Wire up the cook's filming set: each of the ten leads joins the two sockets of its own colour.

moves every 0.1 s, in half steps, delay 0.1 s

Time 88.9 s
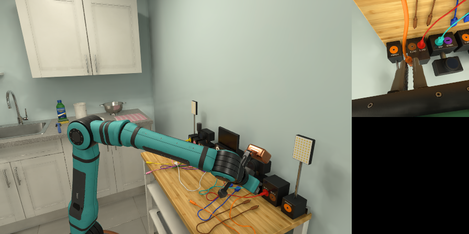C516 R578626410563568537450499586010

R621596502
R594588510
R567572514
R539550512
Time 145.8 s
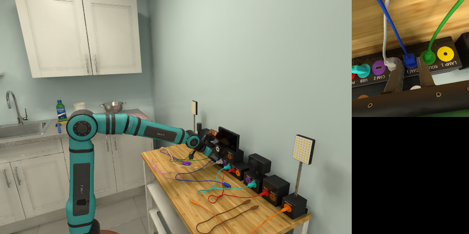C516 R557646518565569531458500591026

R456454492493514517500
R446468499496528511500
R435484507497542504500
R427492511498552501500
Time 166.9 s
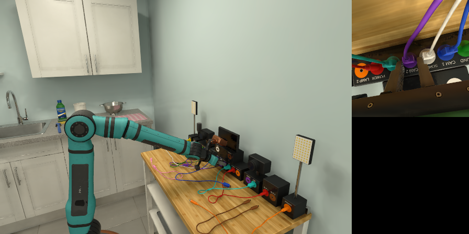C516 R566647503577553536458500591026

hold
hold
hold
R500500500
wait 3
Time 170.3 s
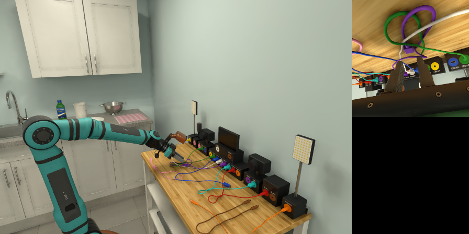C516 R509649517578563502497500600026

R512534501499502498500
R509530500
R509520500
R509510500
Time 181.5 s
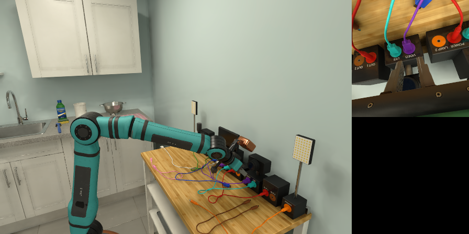C516 R579635459563573526463500593026

R443498514498560505500
R443510514499562503500
R444518514498562496500
R447528515498560492500
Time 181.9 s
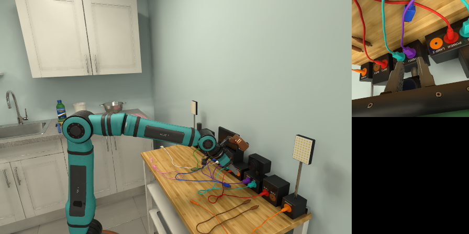C516 R570636462566575504494500600026

R452538515498554487500
R459548511498546483500
R470546508498532483500
R482536504498518487500
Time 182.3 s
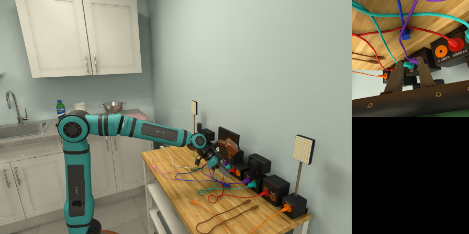C516 R563642464569571484523500597026

R490520503
hold
hold
hold
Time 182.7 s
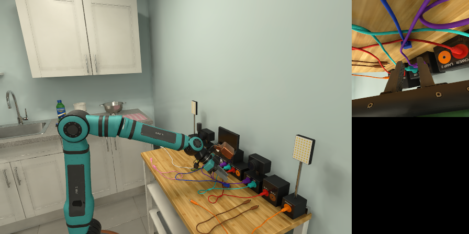C516 R562646464571568480528500596026

R497498488500504504487
R496498478502506513481
R493498468505506520500
R492500464508502525500
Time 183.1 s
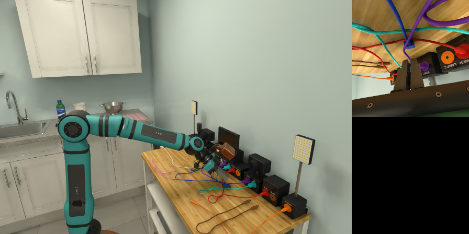C516 R561647462568570479530500595004

R490506469508500525500
R491516478507500523500
R494522487504500518500
R497526495503500512500
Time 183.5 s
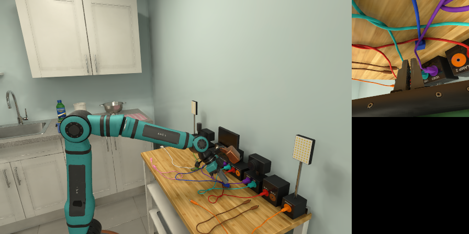C516 R560648457558580482530500595004

R497520504
R500512509501500502510
R503504521
R506500530500500500513
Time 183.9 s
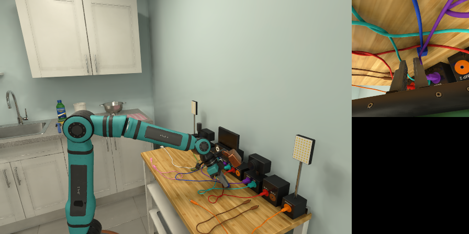C516 R560652458554582483530500595014

R508498534
R506498530
R503498521
R502500513
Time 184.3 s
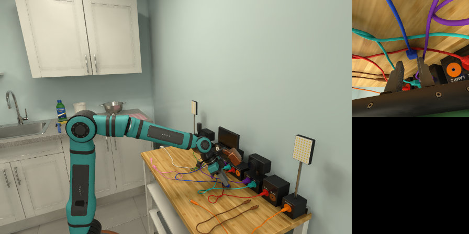C516 R562652463554582483530500595026

R499508507
R497514504
R496516502
R498512501
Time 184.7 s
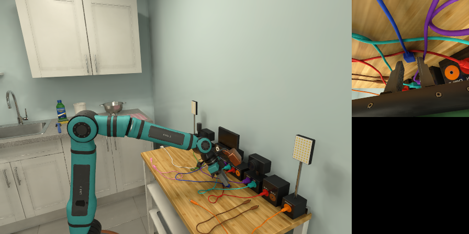C516 R562654464554582483530500595026

hold
hold
hold
hold
R496498500500500500497
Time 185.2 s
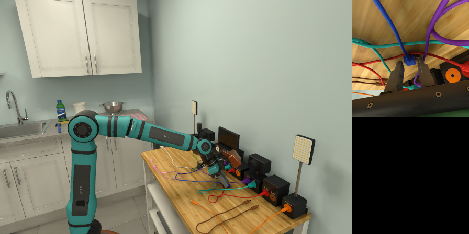C516 R562655464554582483530500595026

R494500501501500502483
hold
hold
hold
hold
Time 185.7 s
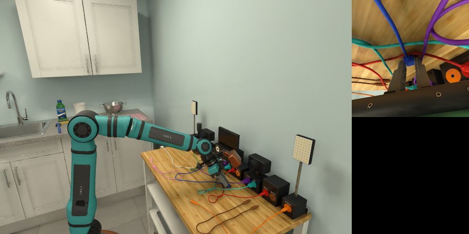C516 R562655464554582483530500595018

hold
R498476501
R498450501
R498418501
R493400503499498498500
R482400513498488496500
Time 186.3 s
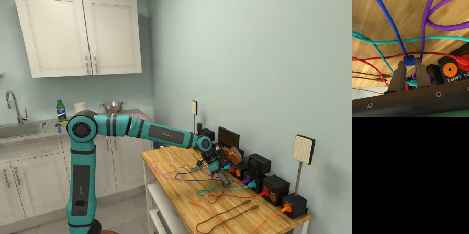C516 R562650464553583483530500595018

R465404528498478492500
R442400546498462487500
R424390563499450485500
R413384578500442482500
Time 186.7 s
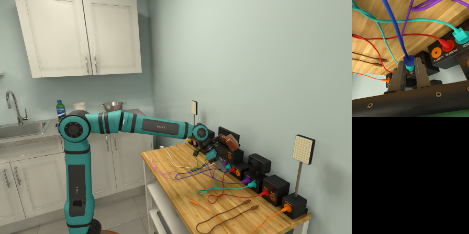C516 R558634468558581488520500598018

R409388588500438482500
R410402604503438483500
R412420616505438482500
R421448631506444486500
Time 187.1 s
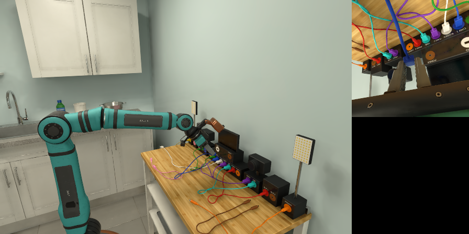C516 R545617481566575507488501599018

R433478641507452488500
R449514647505466491500
R463544649
R476570647502490499500
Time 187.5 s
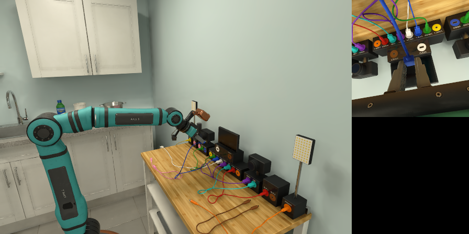C516 R534611503567569527461501592018

R486586645
R495598640
R500606633
R508610623
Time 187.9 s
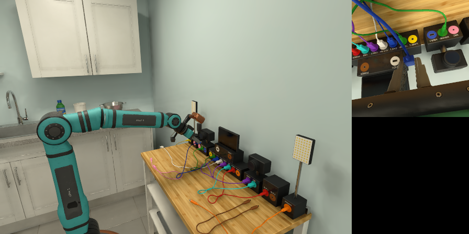C516 R532623527566569530458501591018

R518608607
R528596580
R532578553
R526554527
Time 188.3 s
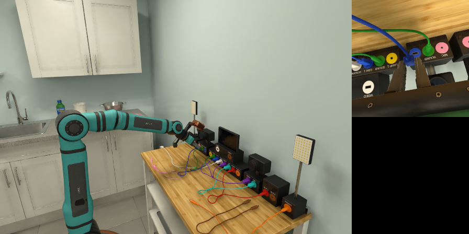C516 R535641545566569530457501591018

R518532514
hold
hold
hold
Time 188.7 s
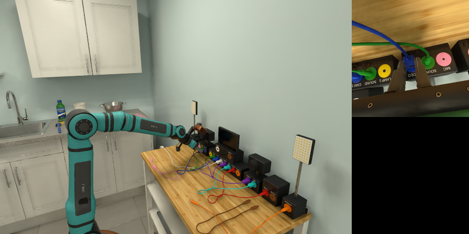C516 R539648549566569531457500590018

R499498498
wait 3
R499494498
R502492499499500503500
R506492499
R510496502
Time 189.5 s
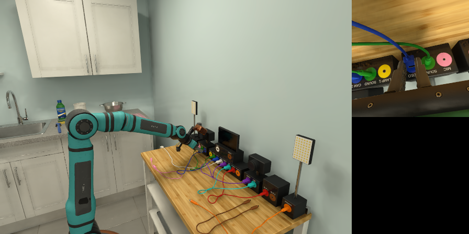C516 R539648549566569531457500590018

R513498505
R515498508
R518496509
R518496509
